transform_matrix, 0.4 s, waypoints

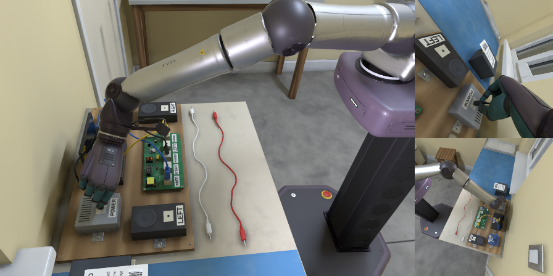R 746 260 76, 39 9 -91, -8 99 6, 0, tips 12 38 124, 16 58 126, 7 45 62, -10 43 56, -22 42 51. Base. Camera 546 690 656, -5 -74 -68, -100 4 3
matrix: -0.915 -0.084 0.394 0.746 -0.053 0.995 0.089 0.260 -0.399 0.061 -0.915 0.076; gripper: 0.000; thumb: 0.012 0.038 0.124; index: 0.016 0.058 0.126; middle: 0.007 0.045 0.062; ring: -0.010 0.043 0.056; little: -0.022 0.042 0.051
base: 0.000 0.000 0.000

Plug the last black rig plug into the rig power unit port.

matrix: -0.918 -0.082 0.387 0.745 -0.055 0.995 0.079 0.257 -0.392 0.051 -0.919 0.076; gripper: 0.008; thumb: 0.015 0.028 0.125; index: 0.016 0.065 0.126; middle: 0.006 0.043 0.073; ring: -0.010 0.040 0.066; little: -0.021 0.039 0.059
